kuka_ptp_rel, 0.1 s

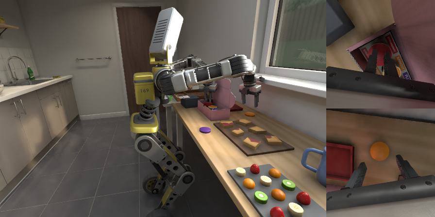R joints 105 22 -112 74 -78 69 -150, 571 -101 84, 19 7 -98, 34 -94 0, 70. L joints 105 22 -102 115 -88 88 -39, 371 64 78, 13 16 -98, 76 -65 0, 16. Torso joints 314. Base. Camera -84 -967 405, 12 94 -33, 99 -14 -5

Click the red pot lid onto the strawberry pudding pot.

R: PTP_REL {A1 0.05, A2 0.00, A3 0.03, A4 -0.04, A5 0.05, A6 0.07, A7 -0.04}
L: PTP_REL {A1 0.04, A2 -0.25, A3 -1.12, A4 0.00, A5 -0.38, A6 -1.05, A7 0.20}
